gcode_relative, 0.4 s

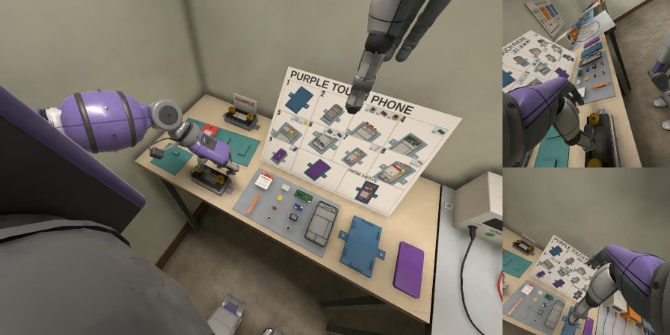R 354 31 458, 0 0 -100, 100 0 0, 96, tips 15 -12 123, 21 106 124, 4 106 125, -13 107 122. L 333 283 70, -1 -2 -100, -37 93 -2, 28, tips 16 -17 107, 16 -76 108, 6 -44 74, -10 -40 66. Base. Head 30 56. Camera 91 35 600, 48 28 -83, 50 -87 0

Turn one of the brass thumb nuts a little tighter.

T2 G91 G1 X8.9 Y20.4 Z66.4 A-14.2 B8.4 C-2.4 S28.2
